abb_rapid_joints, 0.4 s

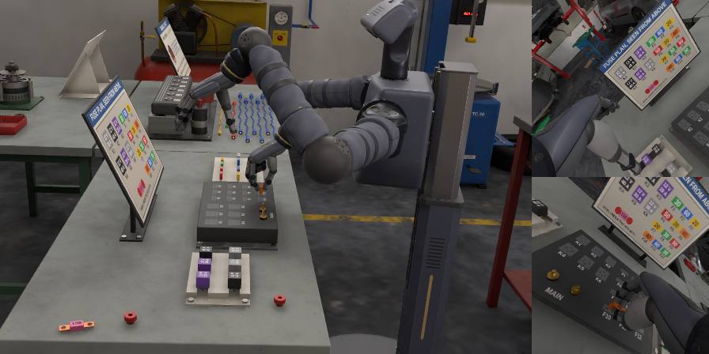R joints 81 14 -92 128 -136 98 -83, 385 43 893, 0 0 -100, 98 22 0, 5, tips 15 36 124, 23 56 125, 6 56 125, -10 43 56, -22 42 51. L joints 96 74 -56 114 85 -98 37, 462 355 1146, 0 0 -100, -100 0 0, 96, tips 15 12 123, 21 -106 124, 4 -106 125, -13 -107 122, -28 -104 102. Torso joints 632. Base. Camera 102 1726 1554, 15 -93 -35, -98 -18 5
T_ROB_R: MoveAbsJ [81.2,14.4,-92.1,127.7,-136.2,97.9,-82.7], vmax, fine, tool0;
T_ROB_R: g_MoveTo 4.7;
T_ROB_R: Set_thumb [15.3,36.4,123.8];
T_ROB_R: Set_index [23.4,56.3,125.0];
T_ROB_R: Set_middle [6.3,55.9,125.1];
T_ROB_R: Set_ring [-9.7,43.2,55.7];
T_ROB_R: Set_little [-22.1,42.3,50.6];
T_ROB_L: MoveAbsJ [96.4,74.1,-55.7,113.7,84.5,-97.5,36.8], vmax, fine, tool0;
T_ROB_L: g_MoveTo 96.0;
T_ROB_L: Set_thumb [15.1,12.0,123.1];
T_ROB_L: Set_index [21.1,-105.7,124.2];
T_ROB_L: Set_middle [4.0,-106.2,125.3];
T_ROB_L: Set_ring [-12.5,-106.9,121.5];
T_ROB_L: Set_little [-28.1,-104.4,102.2];
Set_torso [631.6];
Set_base [0.0,0.0,0.0];

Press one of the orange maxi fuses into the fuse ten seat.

T_ROB_R: MoveAbsJ [80.8,14.6,-92.8,127.6,-136.9,97.1,-82.8], vmax, fine, tool0;
T_ROB_R: g_MoveTo 0.0;
T_ROB_R: Set_thumb [16.2,46.0,120.7];
T_ROB_R: Set_index [22.3,51.1,123.9];
T_ROB_R: Set_middle [5.5,50.3,122.1];
T_ROB_R: Set_ring [-9.8,43.4,55.6];
T_ROB_R: Set_little [-21.8,42.3,50.6];
